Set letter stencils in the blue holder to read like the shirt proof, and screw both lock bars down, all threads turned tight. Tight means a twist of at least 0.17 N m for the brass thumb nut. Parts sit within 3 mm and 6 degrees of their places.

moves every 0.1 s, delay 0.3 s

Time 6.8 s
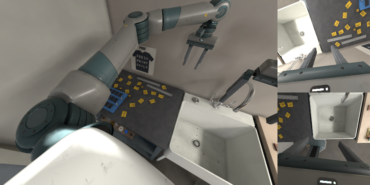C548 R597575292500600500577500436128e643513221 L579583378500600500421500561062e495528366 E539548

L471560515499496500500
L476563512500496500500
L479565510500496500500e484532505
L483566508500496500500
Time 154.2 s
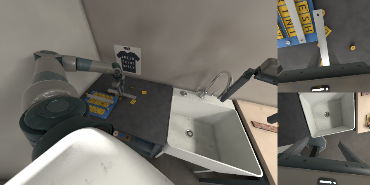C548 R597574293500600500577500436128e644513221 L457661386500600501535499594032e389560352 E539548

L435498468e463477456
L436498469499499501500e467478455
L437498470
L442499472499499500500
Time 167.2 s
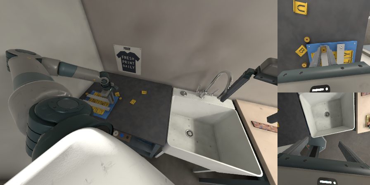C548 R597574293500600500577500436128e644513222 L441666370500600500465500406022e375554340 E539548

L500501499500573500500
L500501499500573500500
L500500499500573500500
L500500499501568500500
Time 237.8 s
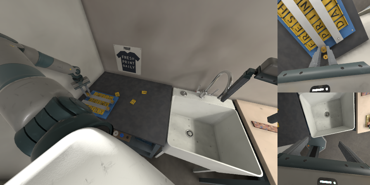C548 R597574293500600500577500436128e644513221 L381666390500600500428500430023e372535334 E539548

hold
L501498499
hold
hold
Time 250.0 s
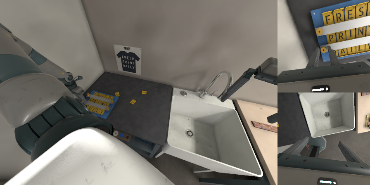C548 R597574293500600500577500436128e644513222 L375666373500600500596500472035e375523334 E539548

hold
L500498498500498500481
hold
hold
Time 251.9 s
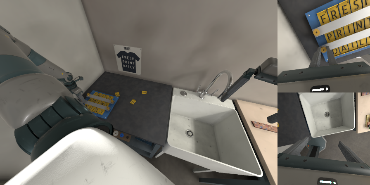C548 R597574293500600500577500436128e644513222 L375666373500600500580500440023e374524332 E539548

L501498498501570500500
L501498498501570500500
L501498498501570500500
L501498498501569500500
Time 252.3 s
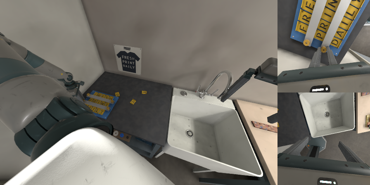C548 R598574293500600500577500436128e645513221 L375666373500600500513500401023e371526329 E539548

L501498498501569500500
L501498498501569500500
L501498498501569500500
L501498498501566500500
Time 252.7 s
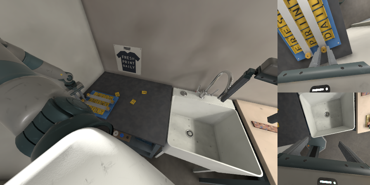C548 R598574293500600500577500436128e645513221 L375666373500600500437500422023e368527326 E539548

L501498498501547500500
L501498498500522500512
L501498498500486500500
L501498498500458500500e501501502
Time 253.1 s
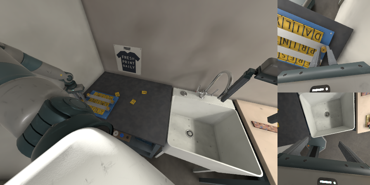C548 R598574293500600500577500436128e645513221 L375667373500600500400500490023e367529324 E539548

L500499498500439500500
L499499499500432500500
L499499499500430500500
L500499499501430500500
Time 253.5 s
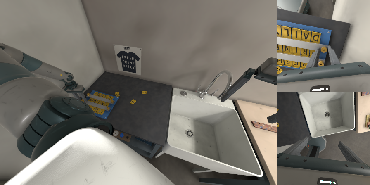C548 R598574293500600500577500436128e644513222 L376666373500600500400500492035e367529324 E539548

L501499498501429500500
L501498498501429499500
L500498499500429499500
L500498499500430499500
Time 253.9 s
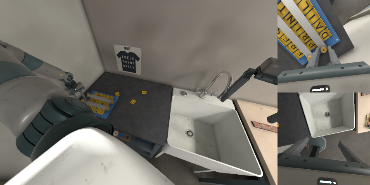C548 R597574293500600500577500436128e644513222 L375666373500600500436500423035e368528326 E539548

L500499499500430500500
L500499499500430500500
L500499499500429500500
L500498499500429500500
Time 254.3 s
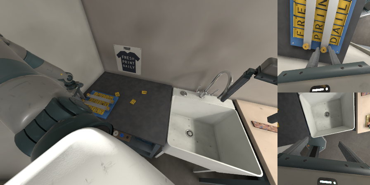C548 R597574293500600500577500436128e644513222 L375666373500600500512500401035e370526329 E539548

L500498498500429500500
L500498498500430500500
L500499498500430500500e510497511
L500499499501434500500
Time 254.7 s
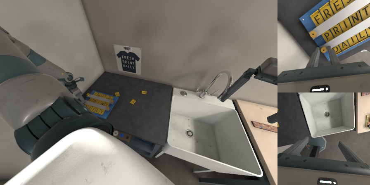C548 R597574293500600500577500436128e644513222 L375666373500600500580500441035e374523333 E539548

L500499499501452500500
hold
hold
L500499499500498500481
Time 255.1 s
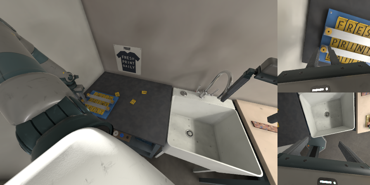C548 R597574293500600500577500436128e644513222 L375666373500600500599500517035e377522336 E539548

hold
hold
hold
hold
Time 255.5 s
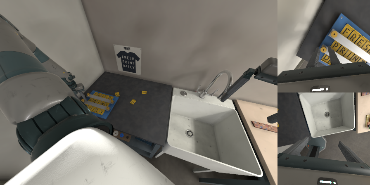C548 R597574293500600500577500436128e644513222 L375666373500600501592500539030e379521337 E539548

hold
L500499499500523500490
L500499499500546500500
L500499499500565500500
L500499499500571500500
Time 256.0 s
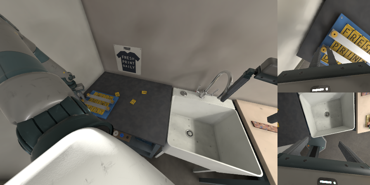C548 R597574293500600500577500436128e644513222 L375666373500600500592500538023e379521338 E539548

L500499499500572500500
L501499499500572500500
L501499499500572500500
L501499499500572500500
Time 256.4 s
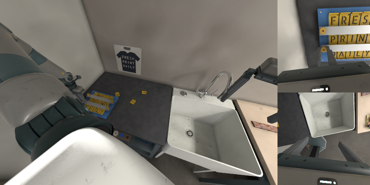C548 R597574293500600500577500436128e644513222 L375666373500600500595500469023e375523334 E539548

L501499499501572500500
L501499499501572500500
L501499498501572500500
L501499498501572500500
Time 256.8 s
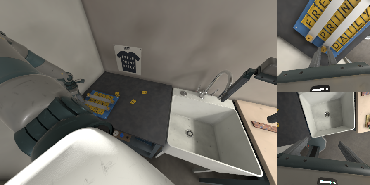C548 R597574293500600500577500436128e644513222 L375666373500600500541500409023e372525330 E539548

L501499498501573500500
L501498498501573500500
L501498498501573500500
L501498498501572500500
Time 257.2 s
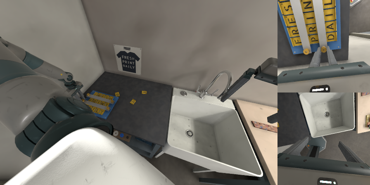C548 R598574293500600500577500436128e644513221 L375666373500600500460500408023e369527327 E539548

L501498498501572500500
L501498498501568500500
L501498498501549500500
L501498498501523500512
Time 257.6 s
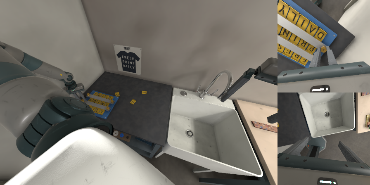C548 R598574293500600500577500436128e644513221 L375666373500600500405500469023e367528325 E539548

L501498498500487500500e499502499
L500498498500458499500
L500499499500439499500
L499499499500432500500
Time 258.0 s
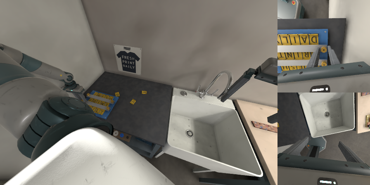C548 R598574293500600500577500436128e644513221 L376666373500600500402500519035e366529324 E539548

L500499499500430500500
L500499498500430500500
L501499499500429500500
L500499498500429499500
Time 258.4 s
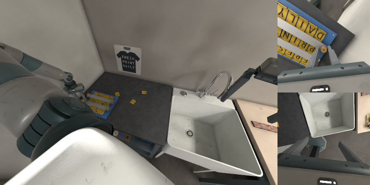C548 R597574293500600500577500436128e644513222 L375666373500600500411500454035e367529325 E539548

L500499499500429499500
L500499499500430500500e506496507
L500498499500430500500
L500498499500430500500
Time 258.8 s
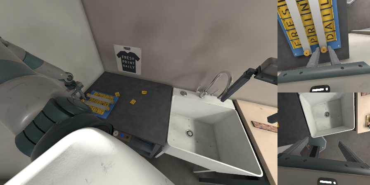C548 R597574293500600500577500436128e644513222 L375666373500600500472500404035e369527327 E539548

L500498498500429500500
L500499498500429500500
L500499499500429500500
L500499499500430500500
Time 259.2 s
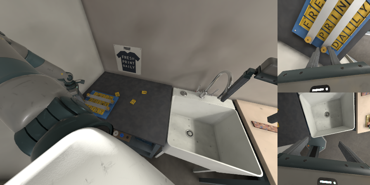C548 R597574293500600500577500436128e644513222 L375666373500600500551500414035e371525330 E539548

L500498499501430500500
L500499499501434500500
L501499498500452500500
L501499498500474500500
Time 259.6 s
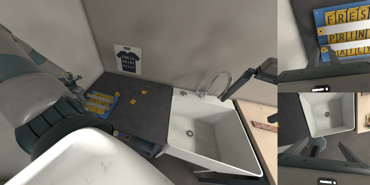C548 R597574293500600500577500436128e644513222 L375666373500600500598500478035e375523333 E539548

hold
L500498499500498500481
hold
hold
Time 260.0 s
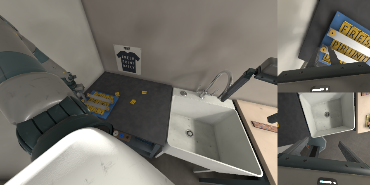C548 R597574293500600500577500436128e644513222 L375666373500600500596500529035e378521337 E539548

hold
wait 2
L500499499501523500490
L500499499501545500500
L500499499501563500500
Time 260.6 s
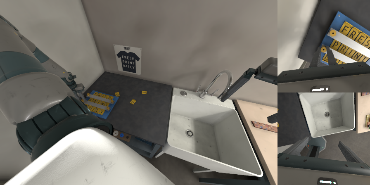C548 R597574293500600500577500436128e644513222 L375666373500600500595500530022e379521337 E539548

L500499499501569500500
L501499499501570500500
L501498499501571500500
L501498499500571500500
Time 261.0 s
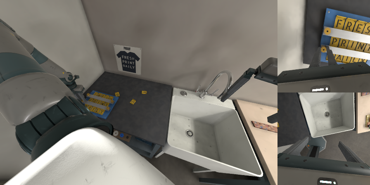C548 R597574293500600500577500436128e644513222 L375666373500600500600500491022e376522335 E539548

L501498499500571500500
L501498499501570500500
L501498499501570500500
L501498499501570500500
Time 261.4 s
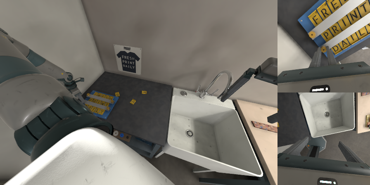C548 R598574293500600500577500436128e645513222 L375666373500600500562500421022e373524331 E539548

L501498498501571500500
L501498498501571500500
L501498498500571500500e492508491
L501498498500571500500
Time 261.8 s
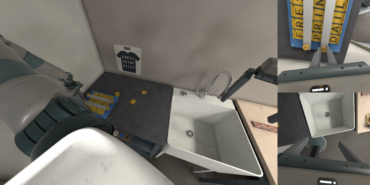C548 R598574293500600500577500436128e645513221 L375666373500600500485500401022e370526328 E539548

L501498498500570500500
L501498498500570500500
L501498498500567500500
L501498498500548500500
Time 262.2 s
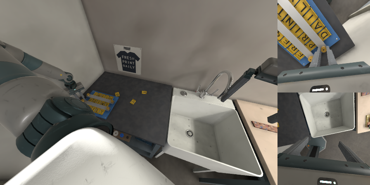C548 R598574293500600500577500436128e645513221 L375666373500600500418500443022e367528325 E539548

L501498498500522500513
L501498498500487500500
L500498498500458500500
L500499498500439500500e503498504
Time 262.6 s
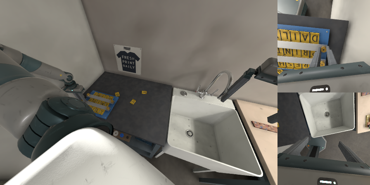C548 R598574293500600500577500436128e644513221 L375667373500600500401500514022e366530323 E539548

L500499499500432500500
L500499499500430500500
L500499498500430500500
L500499498500429500500
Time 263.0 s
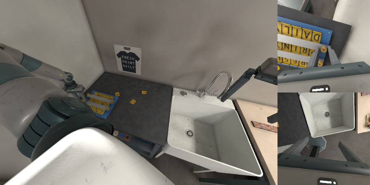C548 R597574293500600500577500436128e644513222 L375666373500600500401500483035e366529324 E539548

L500498498500429499500
L500498499501429499500
L500498499500430500500
L500499499500430500500e506497508
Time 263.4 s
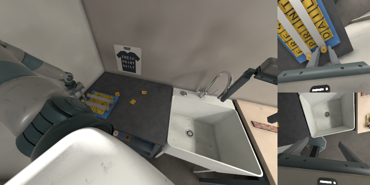C548 R597574293500600500577500436128e644513222 L375666373500600500444500417035e368528326 E539548

L500499499500430500500
L500499499500429500500
L500499498500429500500
L500498498500430500500
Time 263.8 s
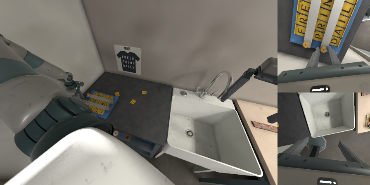C548 R597574293500600500577500436128e644513222 L375666373500600500522500402035e370526329 E539548

L501498499501430500500
L501498499500430500500
L500499499500433500500
L500499499500452500500
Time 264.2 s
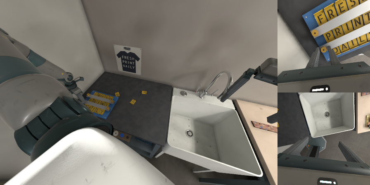C548 R597574293500600500577500436128e644513222 L375667373500600500586500449035e373524332 E539548

L500499499501474500500
hold
L500499498500498500481
hold
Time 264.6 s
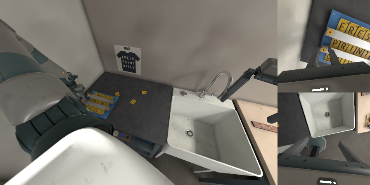C548 R597574293500600500577500436128e644513222 L375666373500600500598500522035e377522336 E539548

hold
hold
hold
L500499499500500500490
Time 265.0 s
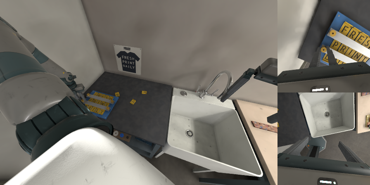C548 R597574293500600500577500436128e644513222 L375667373500600500596500529024e378522336 E539548

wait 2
L500499499500522500500
L500499499500544500500
L500499499500561500500
L500499499500566500500
L501499499500567500500
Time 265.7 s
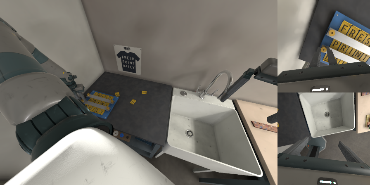C548 R597574293500600500577500436128e644513222 L375667373500600500598500518023e377522336 E539548

L501499499500567500500
L501499499500567500500
L501499499501567500500
L501499498501568500500e490508489
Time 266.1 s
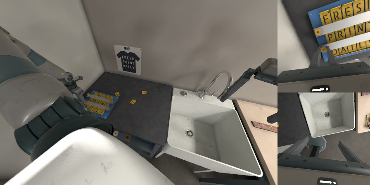C548 R597574293500600500577500436128e644513222 L375667373500600500584500446023e374524332 E539548

L501499498501568500500
L501499498501568500500
L501499498501567500500
L501499498501567500500
